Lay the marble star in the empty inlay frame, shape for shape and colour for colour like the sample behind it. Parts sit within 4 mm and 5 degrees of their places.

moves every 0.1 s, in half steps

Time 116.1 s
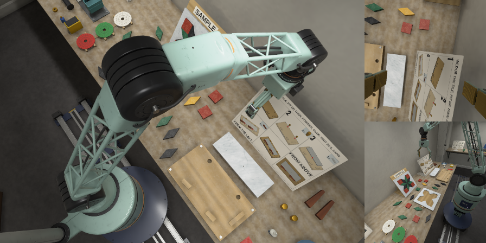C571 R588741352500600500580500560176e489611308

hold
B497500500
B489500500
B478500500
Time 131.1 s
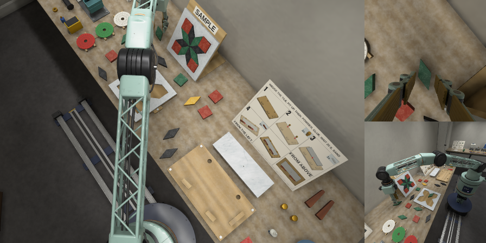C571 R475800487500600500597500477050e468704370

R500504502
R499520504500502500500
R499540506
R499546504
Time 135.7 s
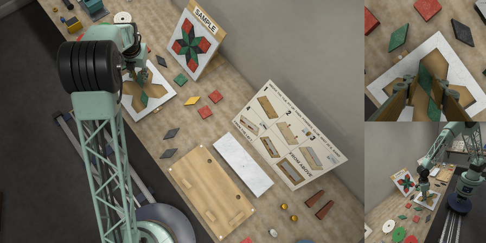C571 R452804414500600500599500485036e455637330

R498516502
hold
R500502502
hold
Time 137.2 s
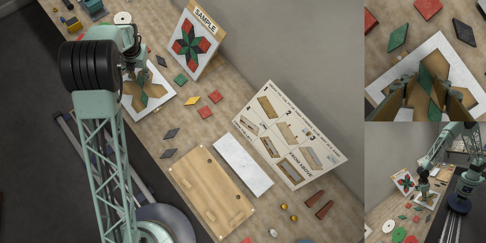C571 R452805414500600499599500485047e455637330

R480454531502502500500
R464466556500506500500
R453484572498508500500
R448496577498510500500
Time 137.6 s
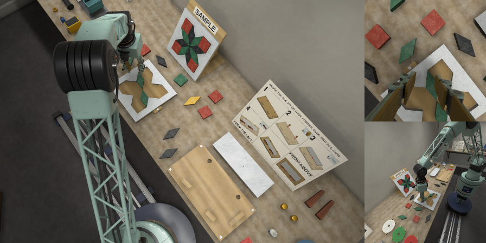C571 R446796424500600500598500482050e452639332

R447508579500510500500
R448512575502508500500
R460520557504506501500
R474524538504504501500
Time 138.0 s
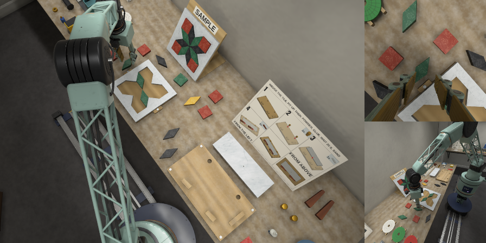C571 R436798439501600498597499476050e446650341

R488518518
R494508507
hold
hold
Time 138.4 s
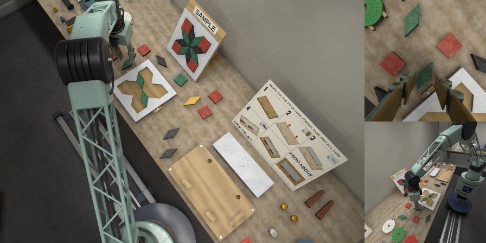C571 R434800441500600500597500475050e445652343

hold
hold
R498522498
R498542498
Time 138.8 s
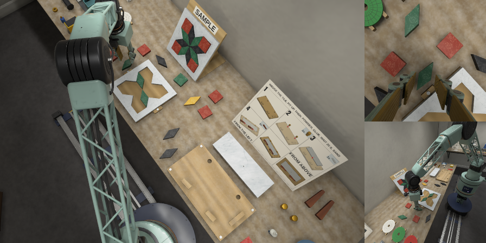C571 R434801441500600500597500475050e445652343

R498546498
R498528500
R498512500
hold
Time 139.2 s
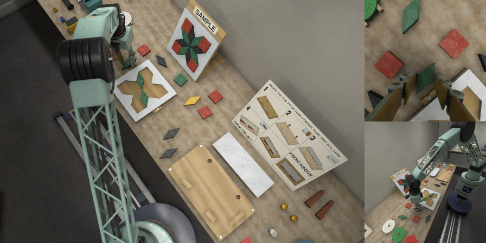C571 R434809441500600500597500475050e444656345

hold
R500498500500500500478
hold
hold
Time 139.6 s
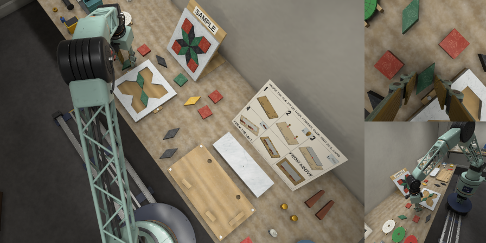C571 R434808441500600500597500475042e444656345

hold
hold
hold
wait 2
R500480500
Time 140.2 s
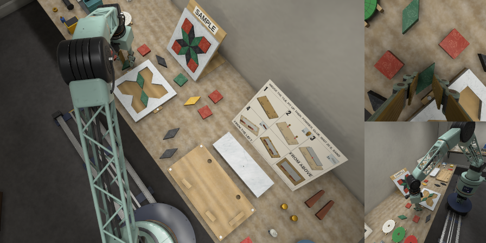C571 R434808441500600500597500475036e444656345

R501460494500504500500
R509440467500518500500
R515440436500532500500
R518456410500538500500
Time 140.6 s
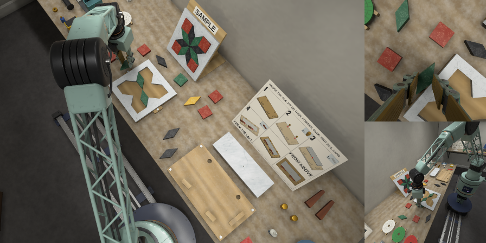C571 R436797432500600502592501460036e446646337

R521480396498540500500
R524498391494542499500
R524500391494542501500
R521506396494540501500
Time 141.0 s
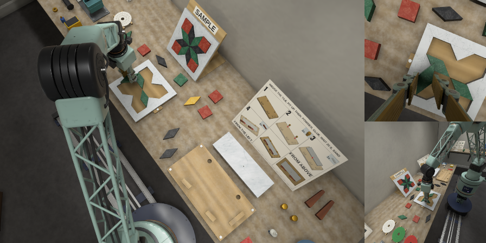C571 R441796409500600503575502434036e448631324

R521514408494538501500
R514518440494532499500
R508522471494524499500
R502516492494512499500
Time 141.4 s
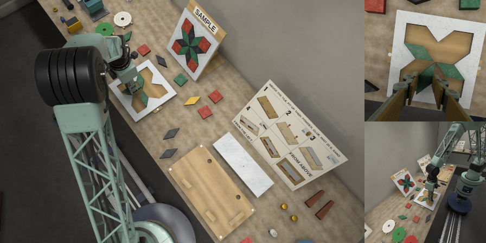C571 R443800398500600500560500420036e450627319

hold
R500498500500500500500
hold
R500500500
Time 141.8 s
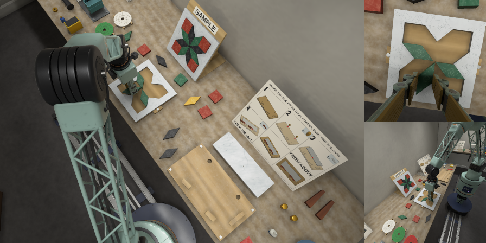C571 R443800398500600500560500420036e450628320

R500504502
R500506502500502500500
R500508500
R500510500
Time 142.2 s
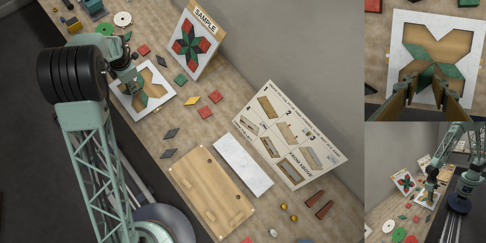C571 R443802398500600500559500419036e450628320

R500512500
R500512500
R500514500
R498516500
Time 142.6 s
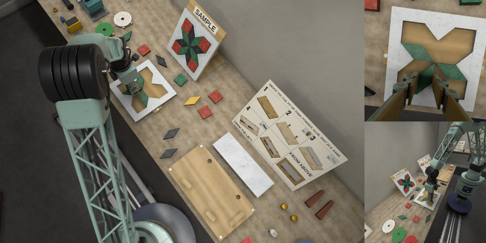C571 R443805398500600500559500419036e450630322

hold
R498502500
hold
hold
R500502500500498500515
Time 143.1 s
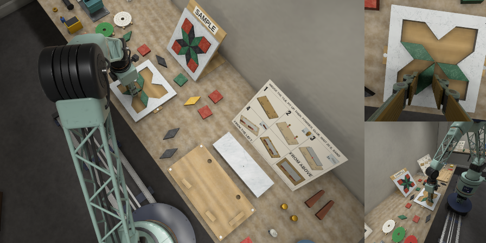C571 R443805398500600500559500419036e449630323

R500502500500498500510
hold
hold
hold
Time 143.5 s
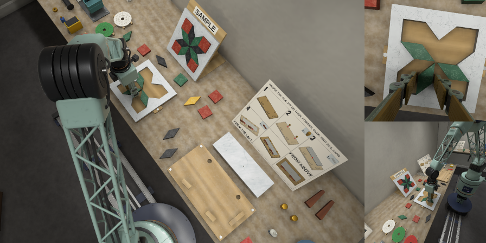C571 R443806398500600500560500420047e449631323

hold
R500478500
R498460508500498500503
R494452542500490500500
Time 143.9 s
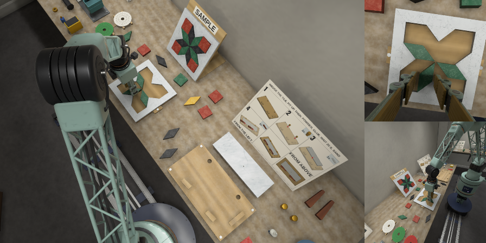C571 R442800399500600501561500420047e449629321

R488464579500480500500
R485482603498474500500
R482494609500472500500
R481504613500474500500
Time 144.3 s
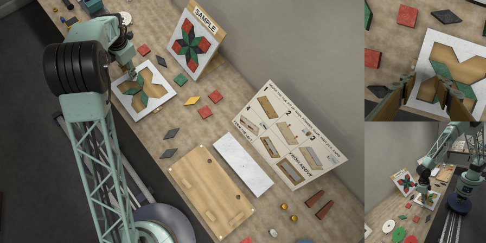C571 R439796420500600499574499433050e448636328

R482504611502474500500
R483504613504472501500
R483506613504472501500
R483506613504474501500
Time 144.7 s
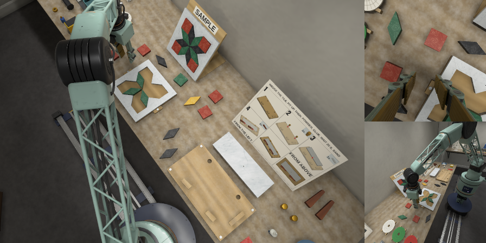C571 R436796443500600498586499449050e446651342

R481506613506474501500
R481506613506474501500
R482506611506474501500
R483510605506474501500
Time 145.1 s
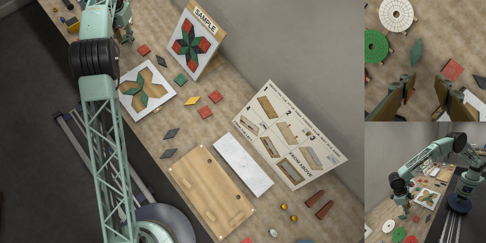C571 R432796466500600498594499466050e444671355

R484510597506476501500
R488516579506480501500
R490526557504484501500
R493524533504488501500
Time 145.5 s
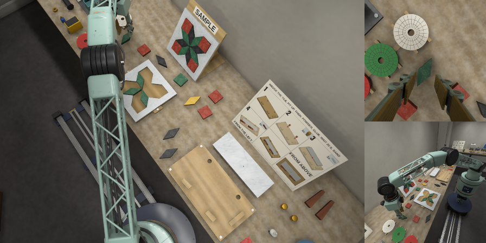C571 R430799480500600498598500479050e443693366

hold
hold
hold
hold
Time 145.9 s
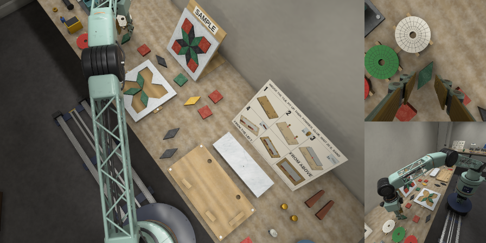C571 R430800482500600499598500480050e443695366

R500524500502498500500
R500544500502494500500
R500546500
R500528500
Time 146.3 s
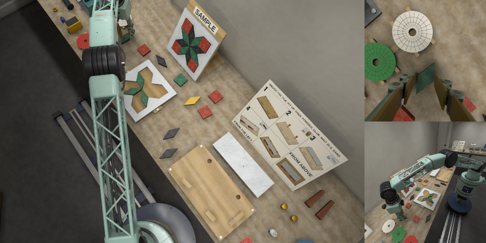C571 R430808481500600500599500483050e442697367

R500510500
hold
hold
R500500500500500500478
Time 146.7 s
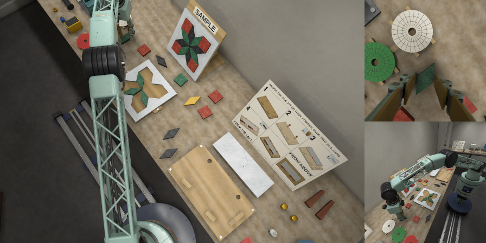C571 R430808481500600500599500483050e442697367

hold
hold
hold
hold
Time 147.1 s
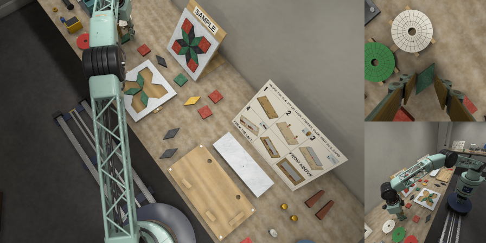C571 R430809481500600500599500483049e442697367

hold
hold
hold
hold
hold
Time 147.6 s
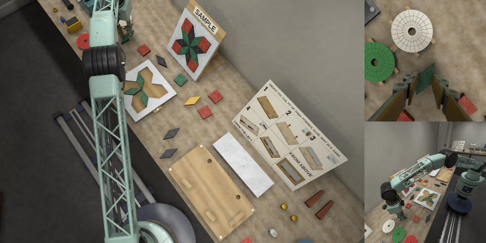C571 R430809481500600500599500483036e442697367

R500478500
R501458496500502500500
R514440472500510500500
R527444446498518500500
